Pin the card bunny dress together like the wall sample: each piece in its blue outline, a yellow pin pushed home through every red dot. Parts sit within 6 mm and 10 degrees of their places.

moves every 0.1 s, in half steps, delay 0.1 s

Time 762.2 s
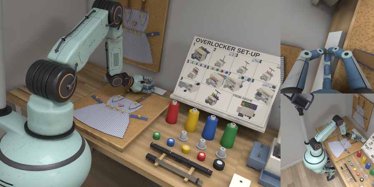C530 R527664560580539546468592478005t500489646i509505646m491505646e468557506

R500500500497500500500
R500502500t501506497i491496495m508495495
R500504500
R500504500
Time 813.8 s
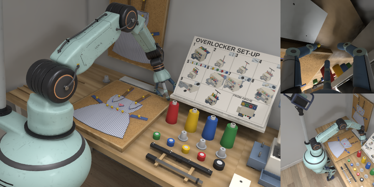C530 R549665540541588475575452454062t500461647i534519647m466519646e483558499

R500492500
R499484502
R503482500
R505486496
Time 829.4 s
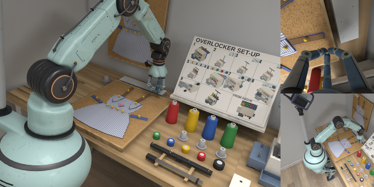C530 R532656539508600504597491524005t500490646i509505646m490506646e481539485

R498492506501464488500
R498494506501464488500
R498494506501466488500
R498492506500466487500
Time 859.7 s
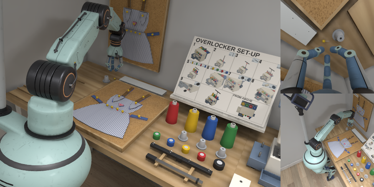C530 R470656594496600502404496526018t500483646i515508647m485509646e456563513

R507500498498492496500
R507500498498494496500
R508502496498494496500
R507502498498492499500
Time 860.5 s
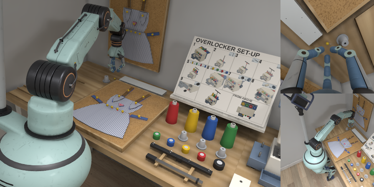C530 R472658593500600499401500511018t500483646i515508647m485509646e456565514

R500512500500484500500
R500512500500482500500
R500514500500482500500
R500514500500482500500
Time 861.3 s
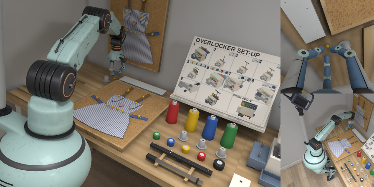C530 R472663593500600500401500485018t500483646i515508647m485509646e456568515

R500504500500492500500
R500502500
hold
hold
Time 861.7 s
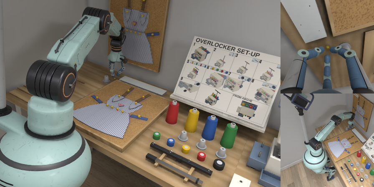C530 R472664593500600500402500480018t500483646i515508647m485509646e456568515

R500510500501504498500
R501520498501506498500
R501524498500508500500
R501522498500508500500
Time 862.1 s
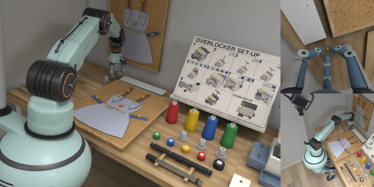C530 R473668593500600500401500484018t500483646i515508647m485509646e456569515

hold
R500504500
hold
hold
hold
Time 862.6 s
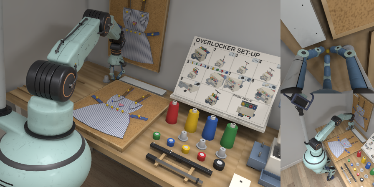C530 R473669593500600500401500485018t500483646i515508647m485509646e456570515

R500500500
R500502500
R500504500
R500504500
R500504500
hold
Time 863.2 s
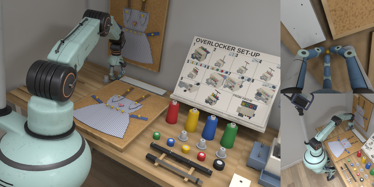C530 R473670593500600500401500485018t500483646i515508647m485508646e456571516

R500500500
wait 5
R500502500
R498502499t500505500i496498500m504498500
hold
Rt500505500i496498500m504498500
Rt500505500i495498500m504498500
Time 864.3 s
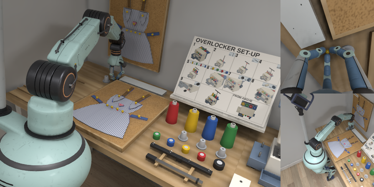C530 R472670593500600500401500485010t500487647i512507647m488507647e456570515

Rt500505500i496498500m504498500
Rt500501500i499500500m502499500
Rt500503498i496497497m504497497
Rt500506496i491495494m508495494
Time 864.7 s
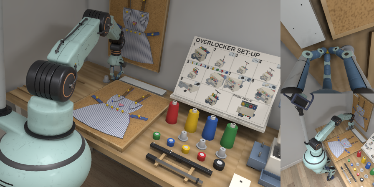C530 R472670593500600500401500485007t500489647i510506647m490506647e456570515

Rt500507496i490494494m510494494
Rm509495495
R500502500
hold
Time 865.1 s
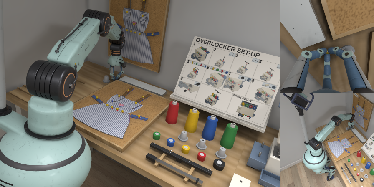C530 R473670593500600500401500485005t500490646i510505646m490505646e456571515

hold
R500498500
R500492500
R500474500
R500458497
R501450486496504495500
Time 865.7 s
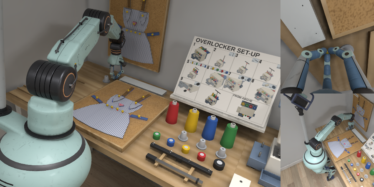C530 R473666593500600500401500485005t500490646i510505646m490505646e456567514

R505450471491508488500
R507456452489514481500
R508464438486516476500
R508468433484518472500
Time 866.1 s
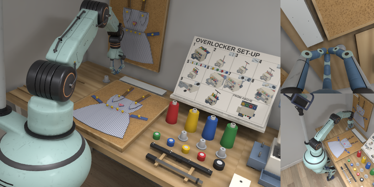C530 R474656584510599494401510493005t500490646i510505646m490505646e453556510

R508470433485518471500
R508472433485518471500
R511474430485518471500
R510480432486518469500
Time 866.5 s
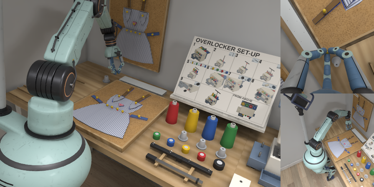C530 R477650569529594481405531504005t500490646i510505646m490505646e449547506

R507484432487516467500
R508488431489516469500
R510490432489516469500
R510496432490516467500
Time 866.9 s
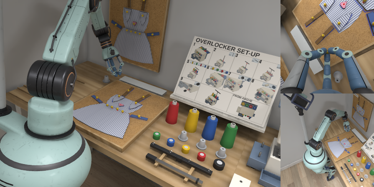C530 R479646554547583469416552512005t500490646i510505646m490505646e446542503

R510502432490514467500
R510504432491512465500
R510508432493512467500
R510514432493512467500
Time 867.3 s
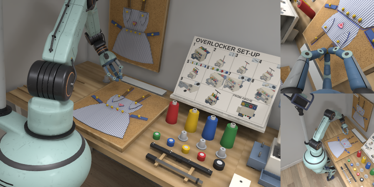C530 R482646538562567459433572516005t500490646i510505646m490505646e443542503

R508518433494512465500
R510520432494510465500
R510520432494510465500
R508520433496508466500
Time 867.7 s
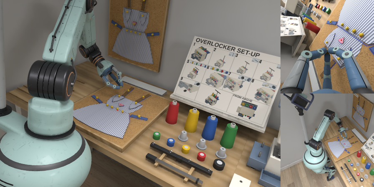C530 R484649523573548451455588518005t500490646i510505646m490505646e442547507

R508522441496506469500
R506528459497504478500
R503534480
R501524496500502497500
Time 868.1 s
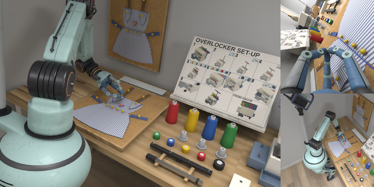C530 R486655512579531448474595517005t500490646i510505646m490505646e441555512

hold
R500500500
hold
hold
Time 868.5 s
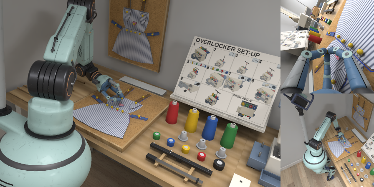C530 R486657512579531447474595517005t500490646i510505646m490505646e441557512

R497504500
R493510502
R492512501
R492512501500498500500
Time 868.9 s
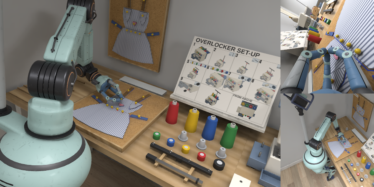C530 R485658512579531447474595517005t500490646i510505646m490505646e440558513

hold
hold
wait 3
R500502500
hold
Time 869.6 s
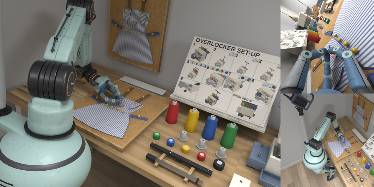C530 R485659512579531448474595517005t500490646i510505646m490505646e440559514

R502502501
hold
R502502501
hold
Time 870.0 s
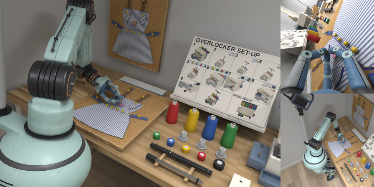C530 R485659513579531448474595517005t500490646i510505646m490505646e440559514

R503502500
hold
R501502498
Ri491496495m509496496
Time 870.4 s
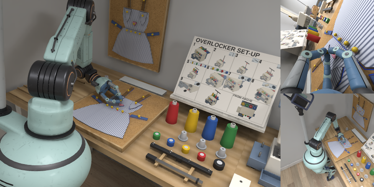C530 R485660513579531448474595517005t500490646i510505646m490505646e440559514

R502502501
R502502501
R503502500
hold
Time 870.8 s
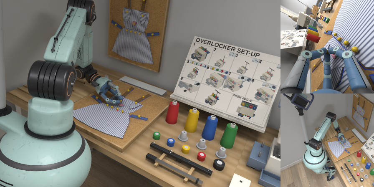C530 R485660513579531448474595517005t500490646i509506646m490506646e440560514

hold
R502502501
hold
R503502500
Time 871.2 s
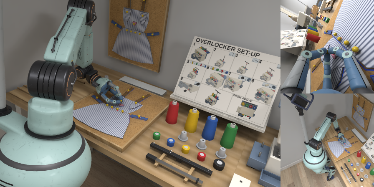C530 R486661513579531448474595517005t500490646i509506646m490506646e441560514

hold
R503502500
hold
hold
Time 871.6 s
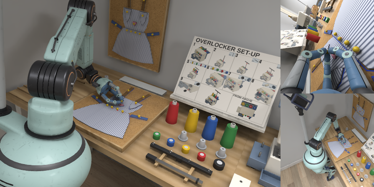C530 R486661513579531448474595517005t500490646i510505646m491506646e441560514

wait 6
Rt500508496i490495494m510495494
R500502500
hold
R500502500
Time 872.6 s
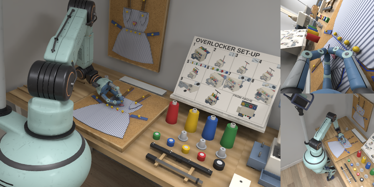C530 R486661513579531448474595517005t500490646i509505646m491505646e441560514

hold
R500502500
R500502500
R500502500
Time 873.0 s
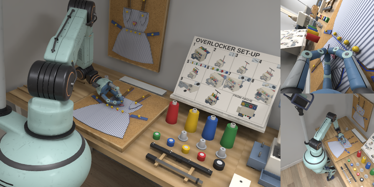C530 R486661513579531448474595517004t500490646i509506646m491506646e441561514

R500502500
R500502500
R500502500
Ri492493496m507493495
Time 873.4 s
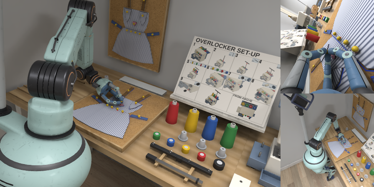C530 R486662513579531448474595517004t500490646i508506645m493507645e441561514

hold
hold
Ri494493495
hold
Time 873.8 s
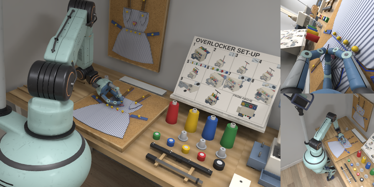C530 R486662513579531448474595517005t500488647i508506646m492506645e441561514

R500502500
Rt500510495i494492496m506492496
R500502500
R500502500
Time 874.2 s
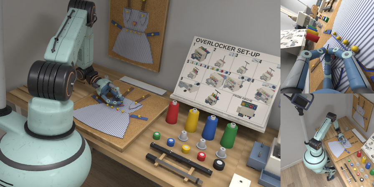C530 R486662513579531448474595517005t500487647i508506646m492506645e441561515

hold
R500502500i496492496m504493496
R499504502
hold
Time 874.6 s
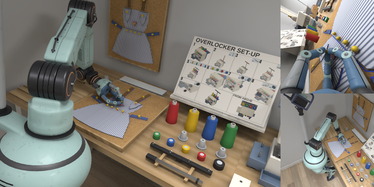C530 R486662513579531448474595517005t500486648i508504646m492505645e441562515

hold
R500502500i491496495m508496496
Ri492498496
Rt500502501i499501502m500501503
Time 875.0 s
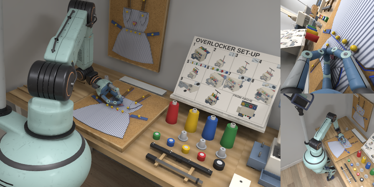C530 R486663513579531448474595517000t500492645i506502644m494503644e441562515

Ri499501502m501501502
Rt500503501i498500502m502500502
Rt500501499i499500499m501500499
R499488502t500505498i495497497m505497497
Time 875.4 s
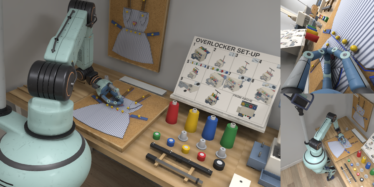C530 R486663513579531448474595517000t500492647i507504647m493504647e441562515

R497472500502500501500i494497497m506497497
R501466498516504502500t500503498i496498498m503498498
R505468496532510504500t500497499i502501499m498501499
R508474493545516507500t500492500i507504500m493504500
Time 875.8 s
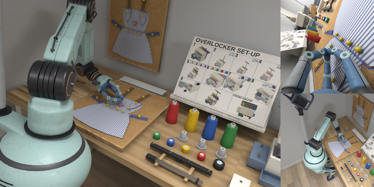C530 R486656513577539449473592529000t500491647i507504646m493504646e442552510

R512480491554522509500t500492500i508505500m492505500
R513484490555526510500m493504501
R514486488555530510500
R515486491551532512500
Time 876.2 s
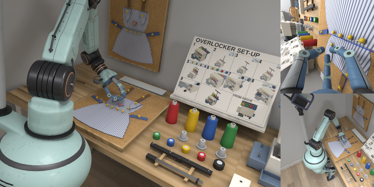C530 R489653511564563457477570568017t500484647i514508646m486508646e448536498

R515484491550534513500
R513484490549536515500
R514486488548540517500
R514486488544542519500
